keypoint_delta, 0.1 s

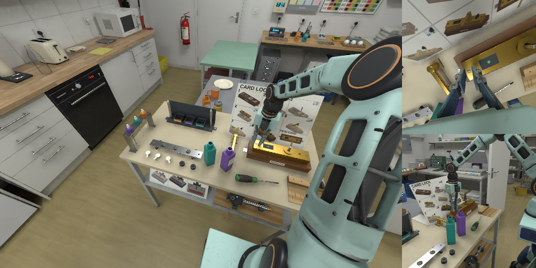R 287 588 497, 0 100 0, 88 0 -48, 19. Base. Camera 681, 0 73 68, 100 0 0

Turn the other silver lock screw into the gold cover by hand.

R500500500494501497506501501 B500500500
